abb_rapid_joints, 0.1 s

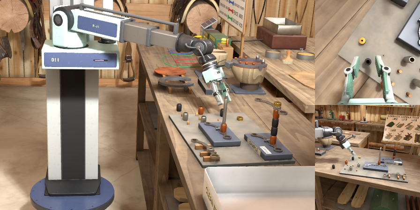R joints -52 87 109 109 -8 -55 15, 557 615 81, 41 35 -84, 65 -76 0, 38. Torso joints 663. Camera 2501 75 713, -94 13 -32, 13 99 4
MoveAbsJ [-52.4,86.6,108.8,108.8,-8.2,-54.6,14.9], vmax, fine, tool0;
g_MoveTo 38.3;
Set_torso [662.7];

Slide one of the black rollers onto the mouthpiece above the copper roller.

MoveAbsJ [-52.4,84.6,109.8,109.8,-8.3,-52.8,15.3], vmax, fine, tool0;
